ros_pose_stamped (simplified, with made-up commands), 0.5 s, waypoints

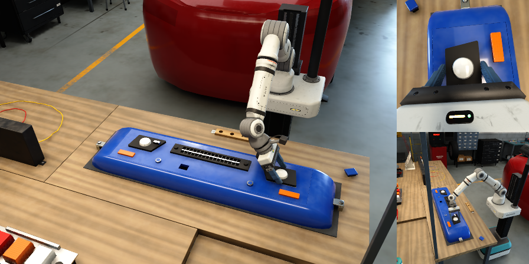R 660 133 92, -1 56 -83, 100 1 0, 79. Base. Camera 1667 212 1060, -73 -30 -62, -36 93 -2
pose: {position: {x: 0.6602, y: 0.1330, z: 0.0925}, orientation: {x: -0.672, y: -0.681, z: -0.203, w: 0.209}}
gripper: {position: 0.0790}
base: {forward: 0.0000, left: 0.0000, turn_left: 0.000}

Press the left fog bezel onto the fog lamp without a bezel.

pose: {position: {x: 0.6599, y: 0.1333, z: 0.0671}, orientation: {x: -0.672, y: -0.681, z: -0.204, w: 0.208}}
gripper: {position: 0.0661}
base: {forward: 0.0000, left: -0.0001, turn_left: -0.001}
